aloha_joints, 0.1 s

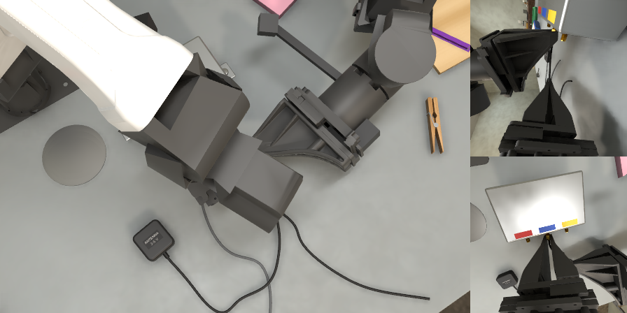R joints 26 8 118 61 74 25, 232 -141 48, -22 20 -95, 1 98 21, 7. L joints 43 29 135 -54 54 75, 297 -104 46, 16 -95 -27, 2 27 -96, 0. Camera 459 -214 647, -26 14 -96, 54 84 -2
[0.751, 0.505, 2.348, -0.948, 0.949, 1.309, 0.00, 0.462, 0.135, 2.051, 1.066, 1.286, 0.431, 0.10]

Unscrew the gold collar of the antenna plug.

[0.751, 0.505, 2.348, -0.948, 0.949, 1.309, 0.00, 0.352, 0.097, 2.141, 0.983, 1.100, 0.293, 0.00]
